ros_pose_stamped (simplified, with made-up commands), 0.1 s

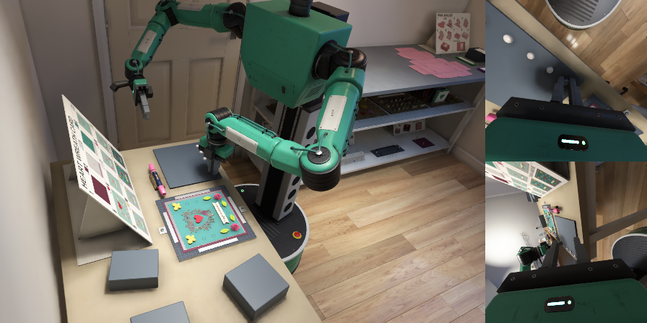R 487 -282 944, 29 85 -44, -15 -41 -90, 31. L 431 55 872, 0 -1 -100, -20 98 -1, 11. Base. Camera 1092 727 1666, -61 -50 -62, -71 69 14
right_pose: {position: {x: 0.4869, y: -0.2820, z: 0.9441}, orientation: {x: -0.836, y: 0.141, z: -0.083, w: 0.524}}
right_gripper: {position: 0.0312}
left_pose: {position: {x: 0.4314, y: 0.0553, z: 0.8718}, orientation: {x: -0.103, y: 0.995, z: -0.005, w: 0.000}}
left_gripper: {position: 0.0108}
base: {forward: 0.0000, left: 0.0000, turn_left: 0.000}

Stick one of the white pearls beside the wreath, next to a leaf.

right_pose: {position: {x: 0.4868, y: -0.2820, z: 0.9442}, orientation: {x: -0.836, y: 0.141, z: -0.084, w: 0.523}}
left_pose: {position: {x: 0.4314, y: 0.0555, z: 0.8721}, orientation: {x: -0.103, y: 0.995, z: -0.003, w: 0.000}}
left_gripper: {position: 0.0078}
base: {forward: 0.0000, left: -0.0001, turn_left: 0.000}
